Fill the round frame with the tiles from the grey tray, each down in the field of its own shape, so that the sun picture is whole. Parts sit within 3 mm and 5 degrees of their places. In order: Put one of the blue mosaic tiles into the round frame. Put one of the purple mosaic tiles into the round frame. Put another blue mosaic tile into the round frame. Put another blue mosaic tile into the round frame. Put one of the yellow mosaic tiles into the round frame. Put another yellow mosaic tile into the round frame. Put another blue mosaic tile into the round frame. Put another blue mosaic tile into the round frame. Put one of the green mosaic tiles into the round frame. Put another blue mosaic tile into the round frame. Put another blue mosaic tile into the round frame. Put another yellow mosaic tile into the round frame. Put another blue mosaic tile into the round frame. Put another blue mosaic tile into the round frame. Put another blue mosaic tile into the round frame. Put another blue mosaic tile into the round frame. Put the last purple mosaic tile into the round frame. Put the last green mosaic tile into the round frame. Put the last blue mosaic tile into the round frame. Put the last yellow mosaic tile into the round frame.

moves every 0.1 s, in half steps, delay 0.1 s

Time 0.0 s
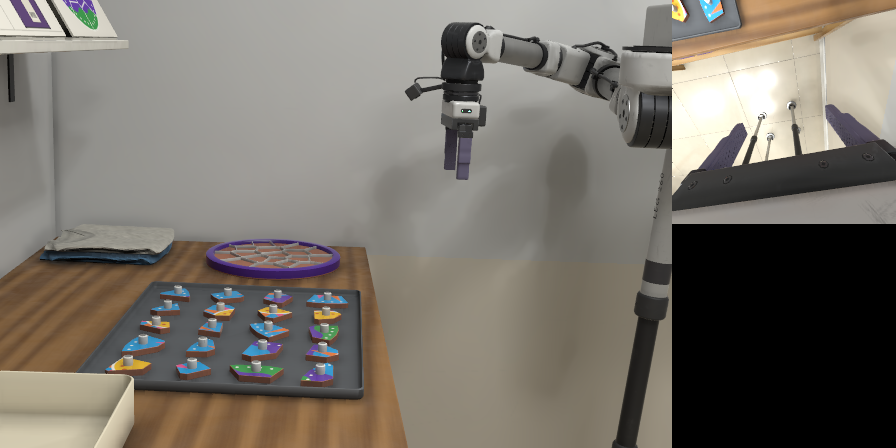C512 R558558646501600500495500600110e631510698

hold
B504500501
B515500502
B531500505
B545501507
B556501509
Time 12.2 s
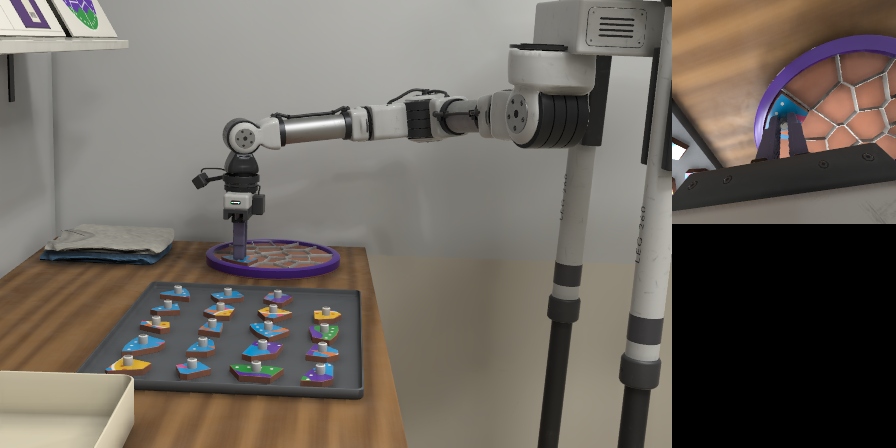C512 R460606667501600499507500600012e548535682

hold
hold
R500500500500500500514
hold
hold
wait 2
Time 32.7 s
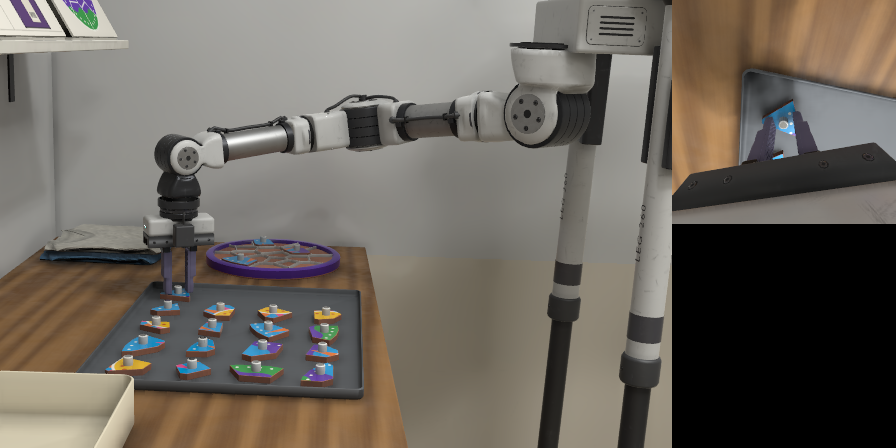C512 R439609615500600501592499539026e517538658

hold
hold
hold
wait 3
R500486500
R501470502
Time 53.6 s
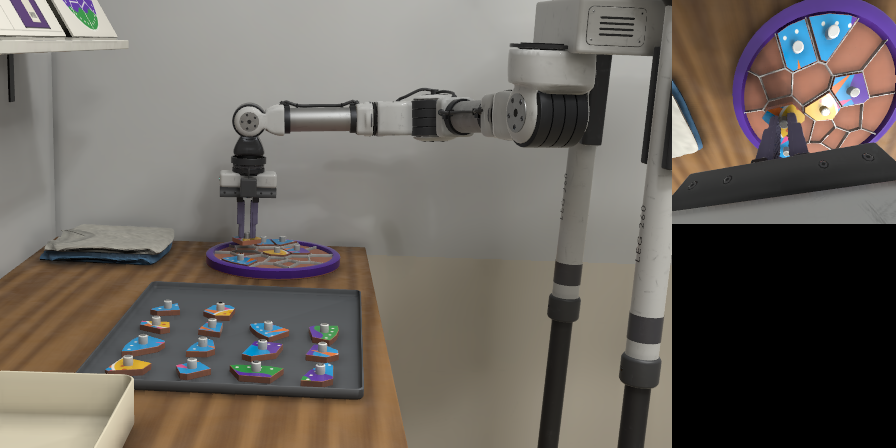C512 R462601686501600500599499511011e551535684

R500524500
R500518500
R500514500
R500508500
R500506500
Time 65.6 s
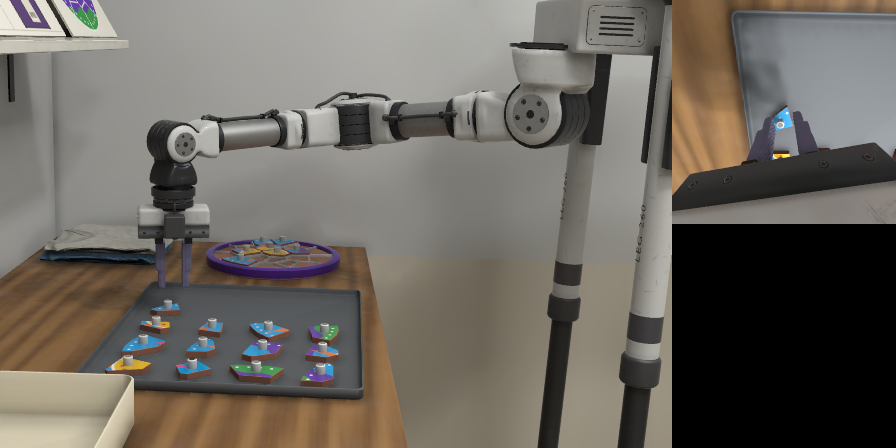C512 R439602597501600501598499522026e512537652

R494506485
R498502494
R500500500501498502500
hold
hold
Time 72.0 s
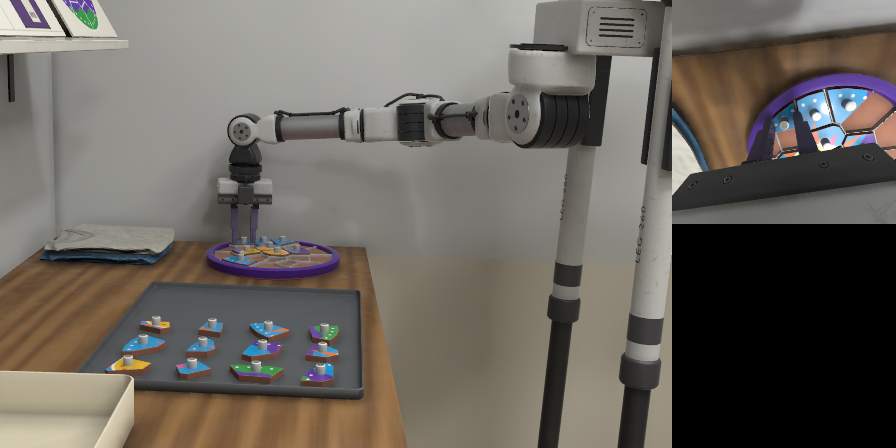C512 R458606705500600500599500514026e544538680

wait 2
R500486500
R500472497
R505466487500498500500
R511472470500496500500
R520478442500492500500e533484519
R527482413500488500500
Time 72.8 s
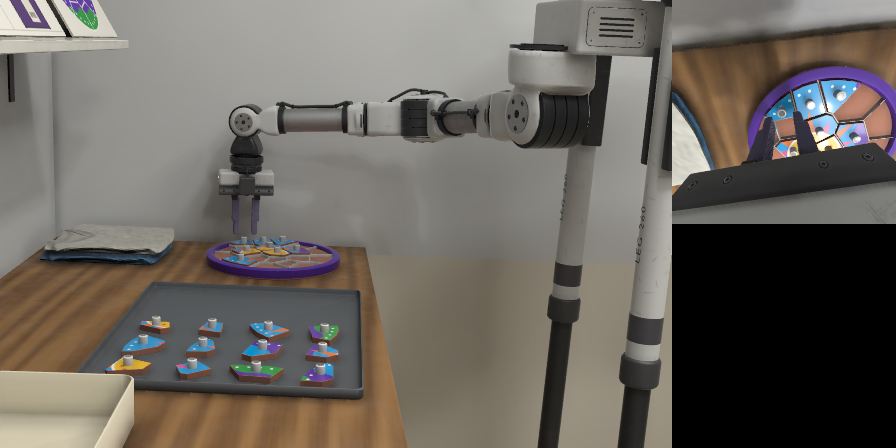C512 R460600701500600500599500516026e549535683

R536488387500486500500
R540494372499484498500e539502514
R543498365499482498500e531502510
R543500365499482498500e522502507
R544502364497482500500e512506504
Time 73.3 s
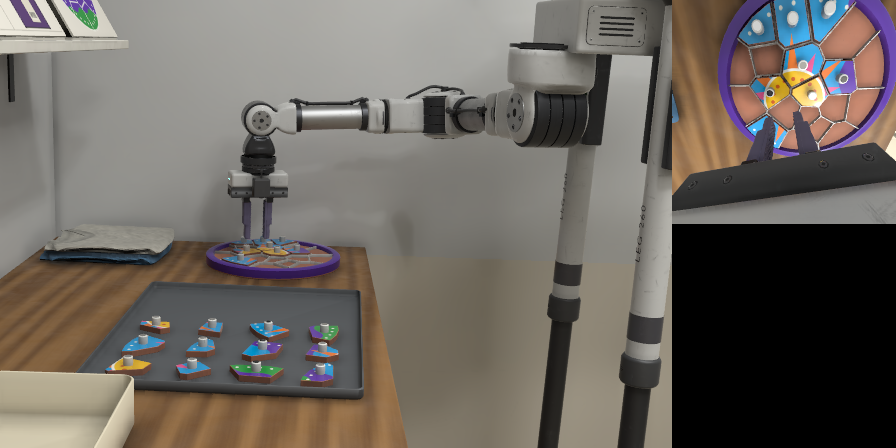C512 R468598674500600501596499528026e557534686

R544502364497482500500e503506500
R544500364499482498500e487506495
R543502363499482498500e477508492
R542502364499484498500e468508488
R542502364499484498500e457510484
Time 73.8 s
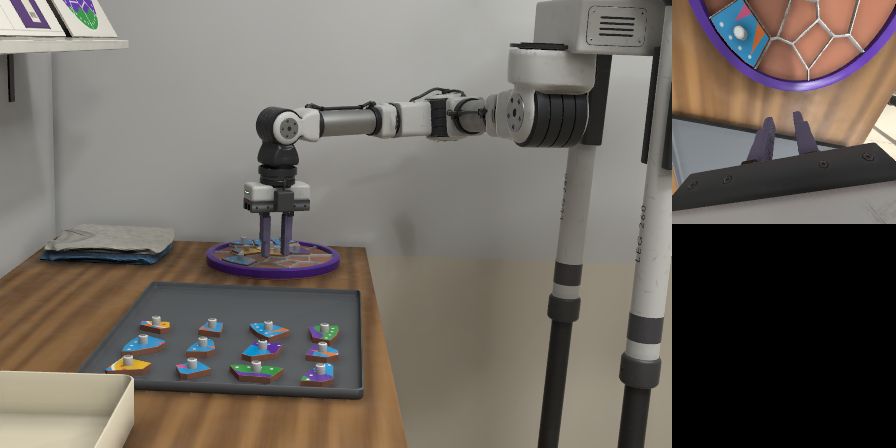C512 R479598640500600501591500543026e557535686

R543500365500482500500e444506476
R543500365500482500500e439512472
R543500365499482498500e427510461
R544502364497482500500e420512451
R544506364497482500500e414516440
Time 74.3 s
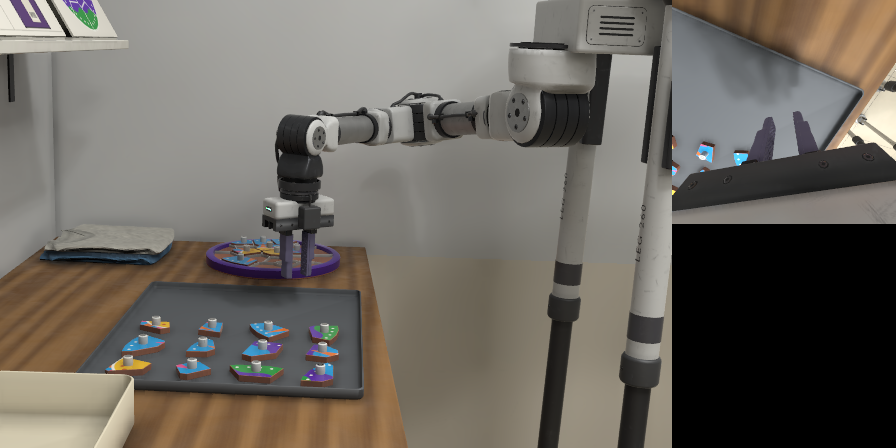C512 R490598606500600501583499556026e542537679

R542512368499484498500e411522428
R536518387500486500500e422520430
R529522409500488500500e439518440
R519518440498492501500
R511514463
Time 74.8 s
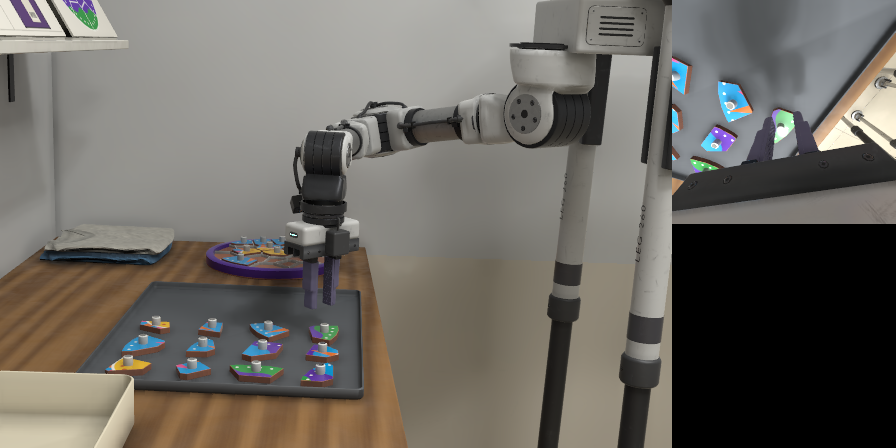C512 R500601575500600501575499567026e522542663

R505506482499498498500
R501502494
hold
hold
R500514500
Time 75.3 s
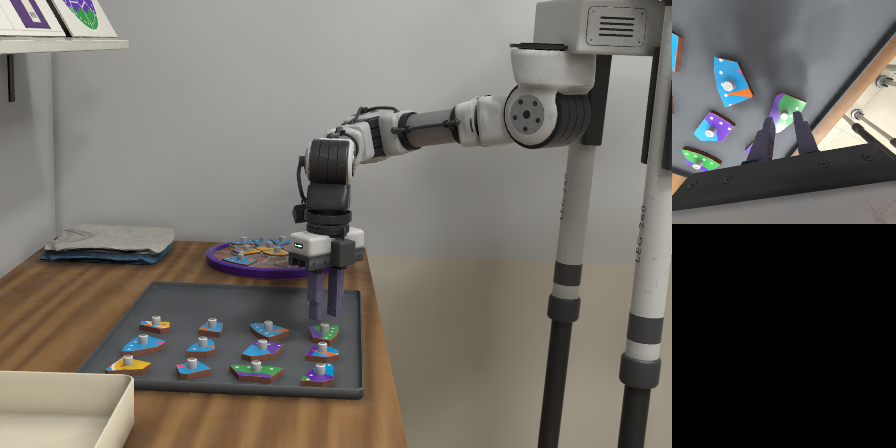C512 R502603571501600500573499568026e519543659

R500528500
R500530500
R500520500
R500510500
hold
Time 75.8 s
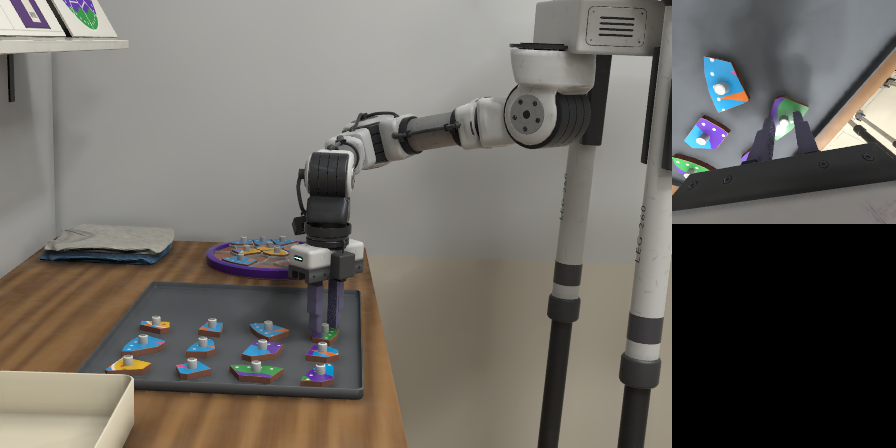C512 R502608571501600500573499568026e519546659

hold
R500500500500500500474
hold
hold
hold
hold
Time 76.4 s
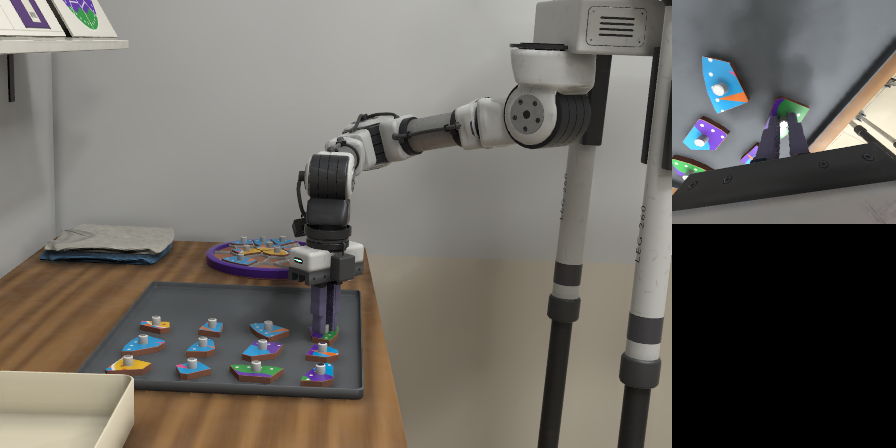C512 R502609571501600500573499568012e519546659

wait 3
R500484500
R500470503
R500460514
R500460532e518470529
R499464562
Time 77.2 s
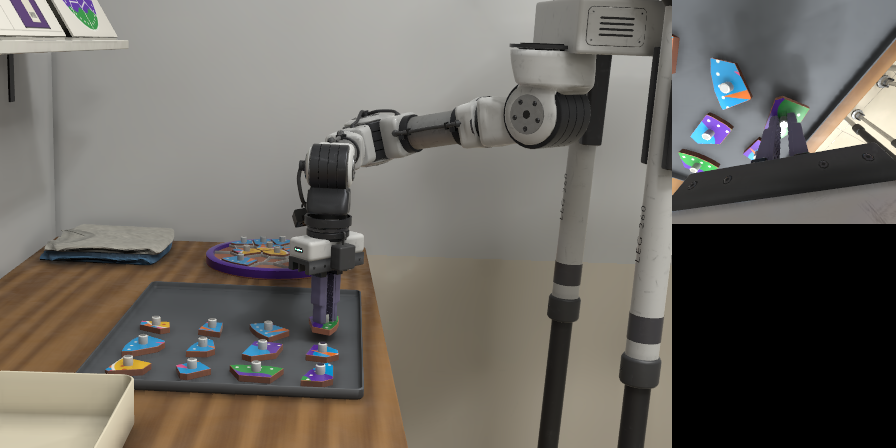C512 R502604572501600500573499568011e520544660

R498474589
R497484614500502500500
R495492630e610478582
R497496636e619472576
R497498639
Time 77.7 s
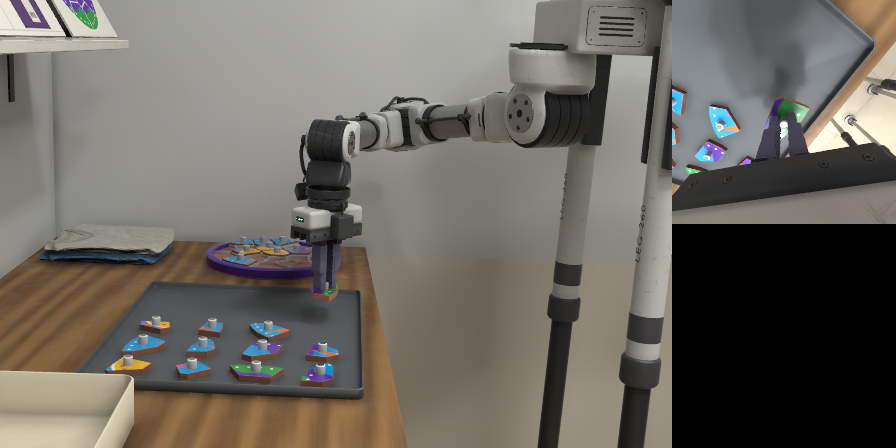C512 R501598595501600500574500568011e539538677

R496500637
R496500637501502502500e610482535
R497500636e600480525
R498500638e593482518
R498500638502502499500e578488511
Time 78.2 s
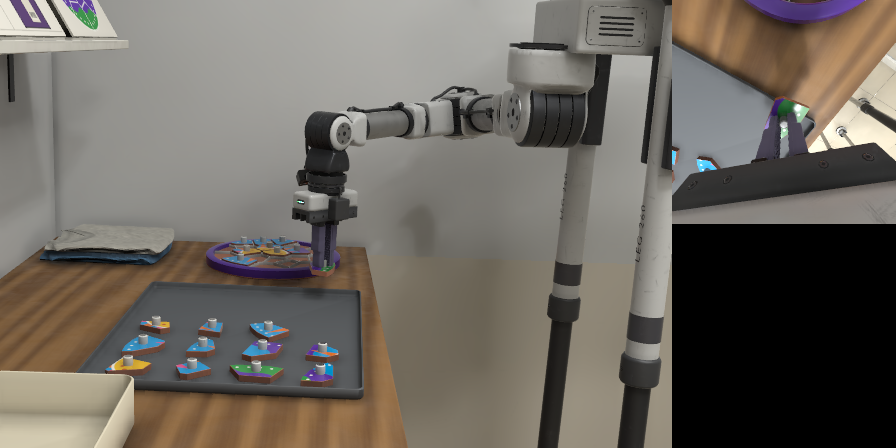C512 R500598630500600500574500567011e568533689

R496498637e569488508
R494500635e557492504
R495504633e546492502
R498504616500502500500
R500506590
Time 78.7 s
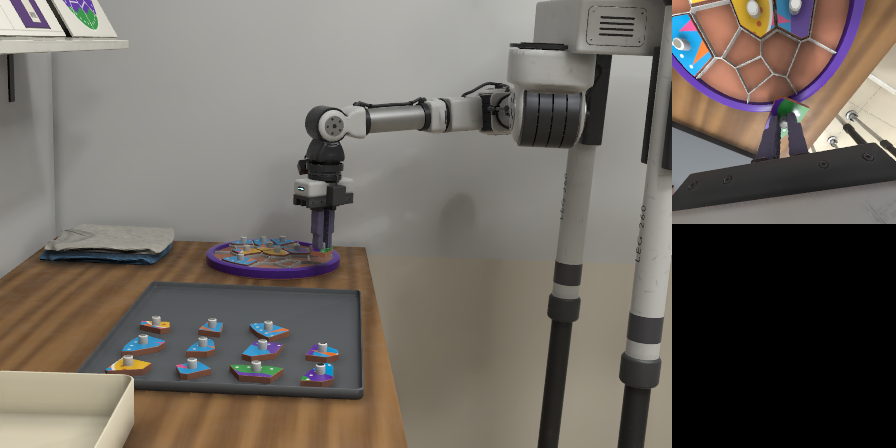C512 R499598665500600500575500566011e585531691

R499504562
R499504537
R500502517
hold
hold
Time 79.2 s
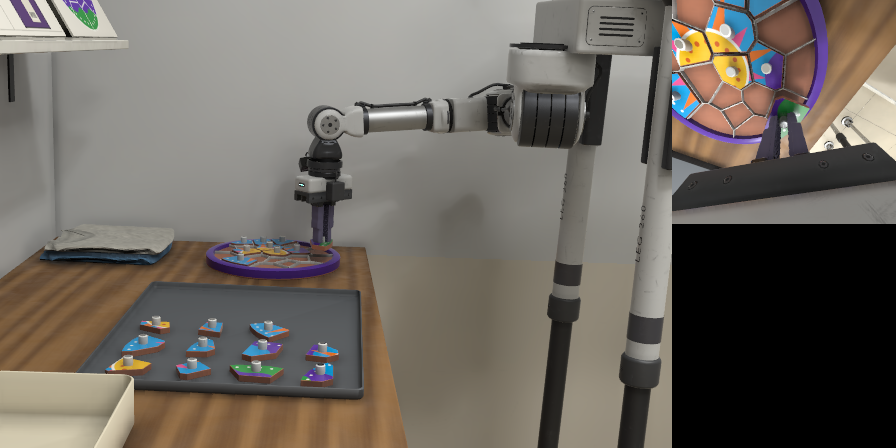C512 R499599680501600499575500566011e588532691

R499500498
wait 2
R500514500
R500526500
R500530500
R500524500e497506500
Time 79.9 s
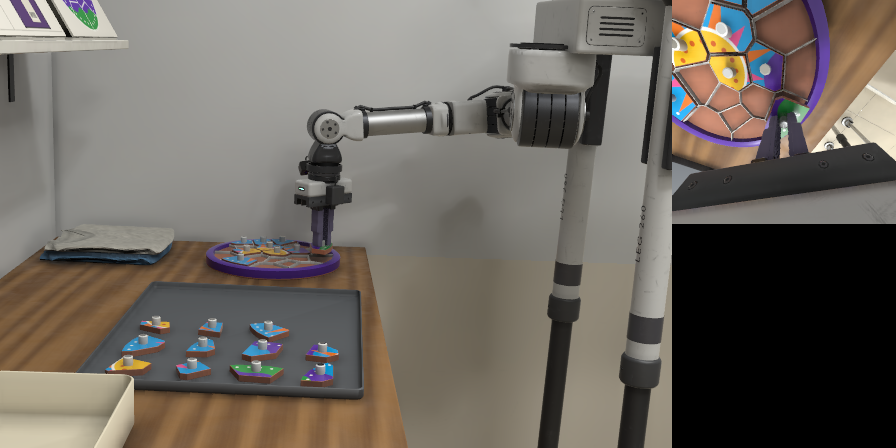C512 R499602680501600499575500566011e588533691

R500518500
R500514500
R500508500
R500506500
hold
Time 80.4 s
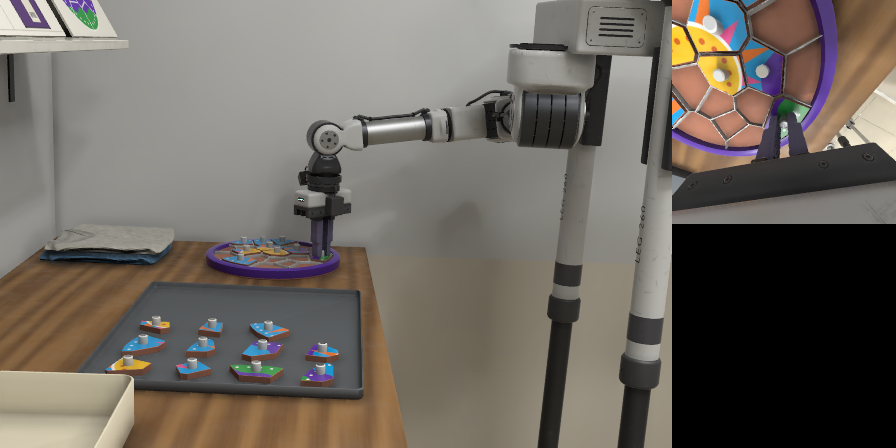C512 R499606680501600500575500566011e588535691

hold
R500502500500502500515
hold
hold
hold
hold
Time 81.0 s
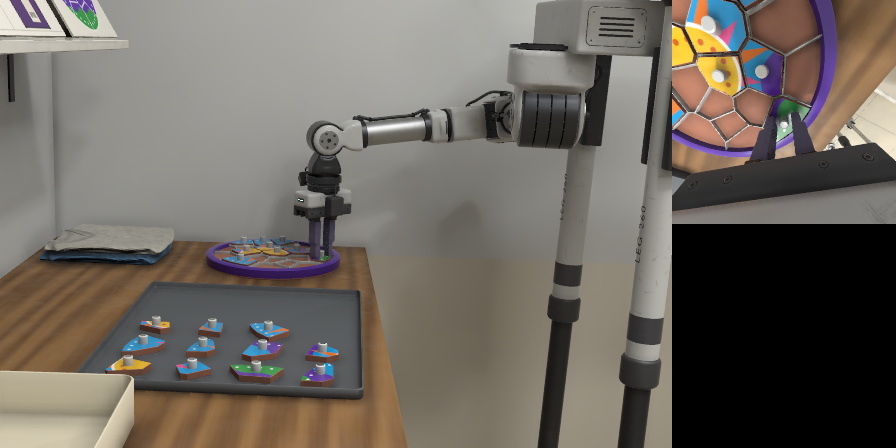C512 R499606680501600500576500565026e587535691

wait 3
R500488500
R500474497500498500500
R498468487500496500500
R495470469500492500500
R489476439500486500500e481488501
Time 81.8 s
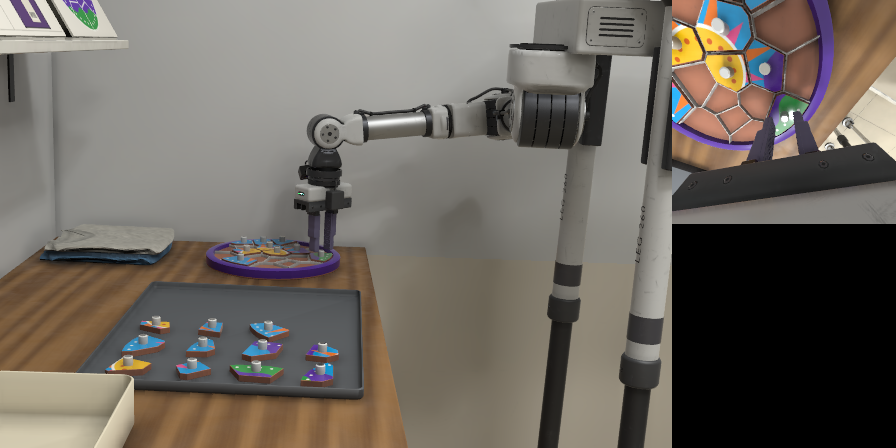C512 R499602679501600500575500566026e588533691

R484480411500480500500e467486501
R479488386500472500500e448492499
R477496372500468500500e431502495
R476498363500468500500e421504492
R477500362500468500500e413504487
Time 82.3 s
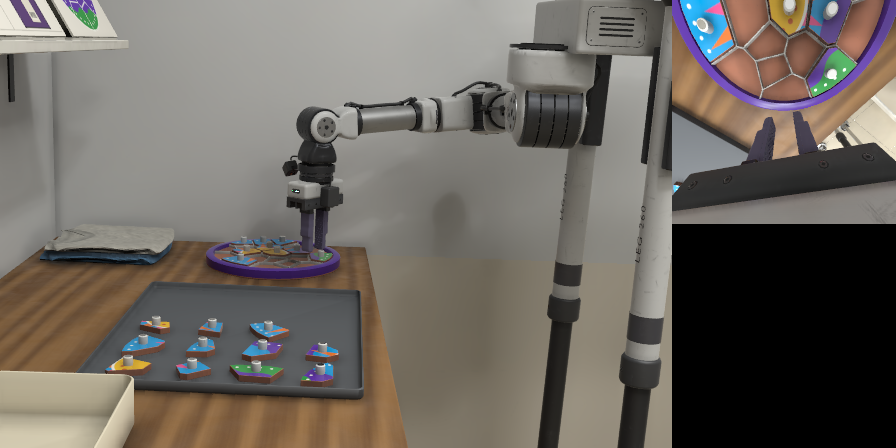C512 R495598655500600500561500580026e577531691

R476500363500468500500e403506480
R477500365500466500500e397508472
R476500363497466500500e394508464
R476500363497468500500e389508453
R476500363500468500500e387510442
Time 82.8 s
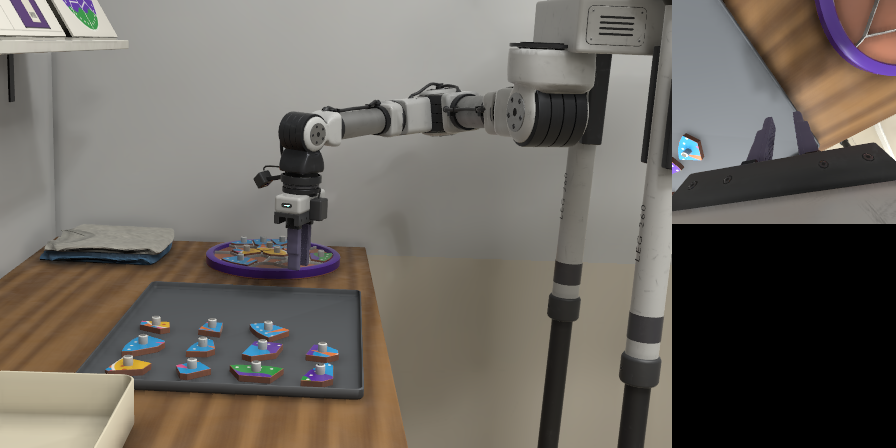C512 R489598621500600501535499594026e552533685

R477500362500468500500e387506432
R477506362500468500500e392510422
R478512367498468501500e401514413
R480518387498472501500e420512420
R484522411498478501500e440514432
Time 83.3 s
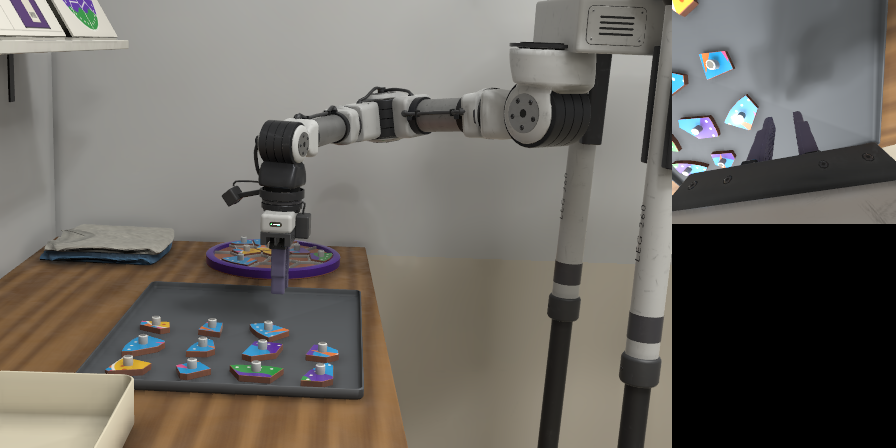C512 R483599586501600501507499600026e523535666

R489516439500486500500e462510456
R494512463500490500500e478508472
R496508483e490506485
Re498500497
hold
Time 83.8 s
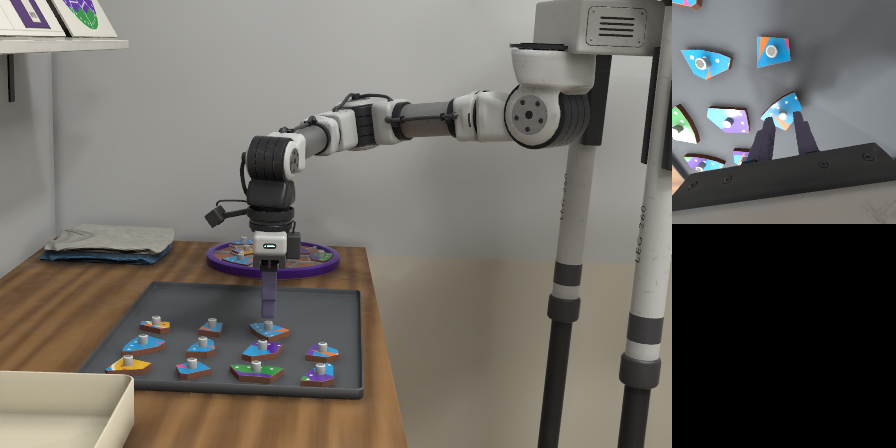C512 R480603571501600501494499600026e514537654

hold
R500514500
R500528500
R500530500
R498520501
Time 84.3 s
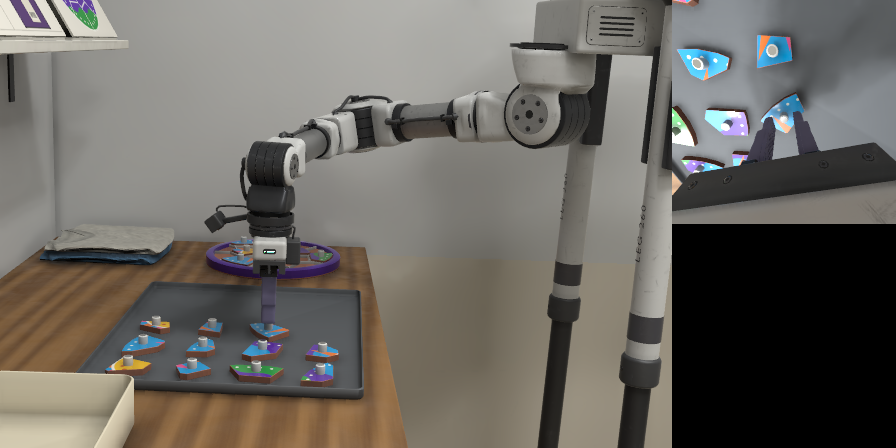C512 R480606571500600501495499600026e514539654

R500510500
hold
hold
R500500500500500500474
hold
hold
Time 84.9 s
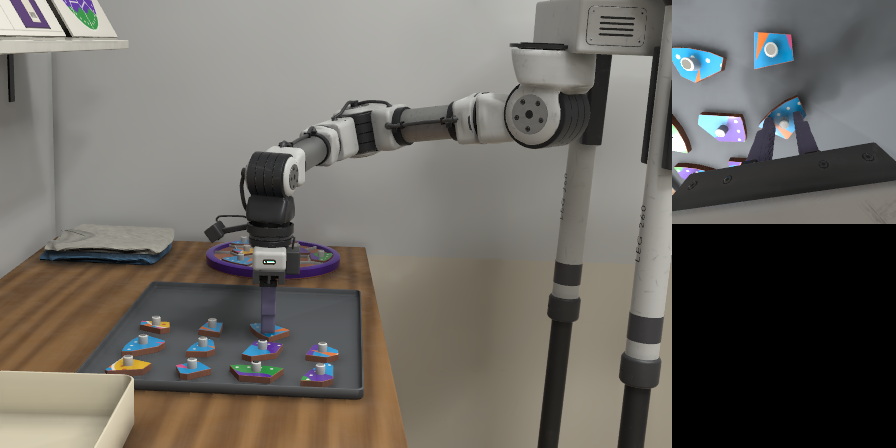C512 R480609571500600501495499600026e514540654

hold
hold
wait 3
R500486500
R500470503
R496458515
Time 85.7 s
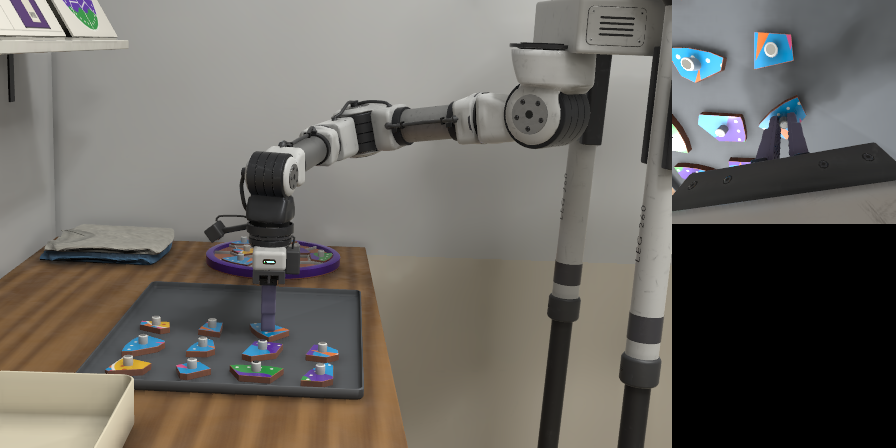C512 R480608571501600501495499600011e514540654

R492456530500502500500
R483464560500504500500e530472543
R477474589500506500500e545478554
R470484614500508500500e560484565
R466492626500510500500e562486561
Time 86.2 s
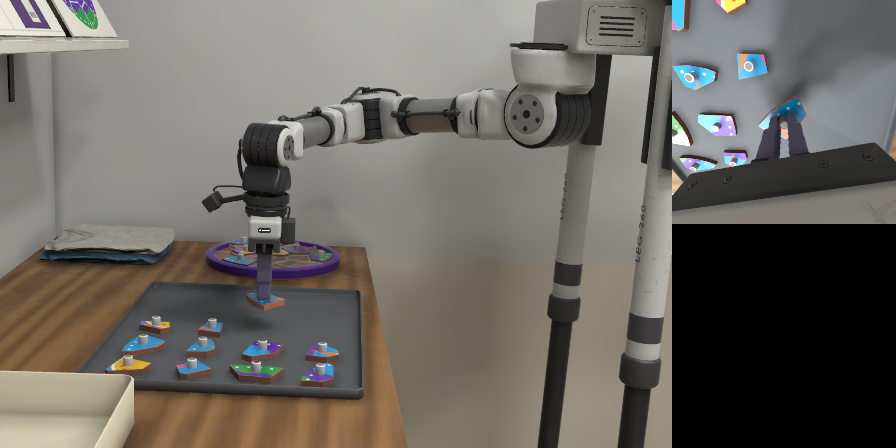C512 R477599583500600501497499600011e519534662

R464498634500510500500e564490558
R464498634500510500500e560496548
R463498636500508500500e555492540
R463498636501508502500e550494533
R464498637501510502500e544492528
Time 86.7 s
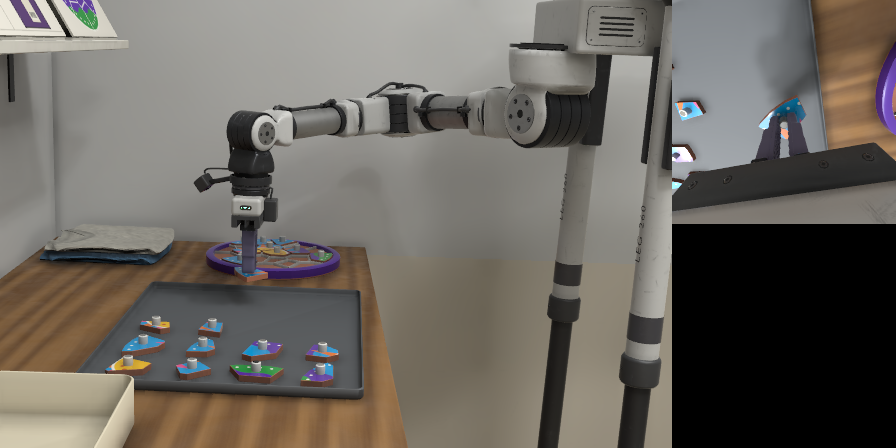C512 R468598616501600500505500600011e535532676

R464500634500510500500e534494520
R464500634502510499500
R464500634503508500500
R466502636501508502500e508502504
R465504632500510500500e499500498
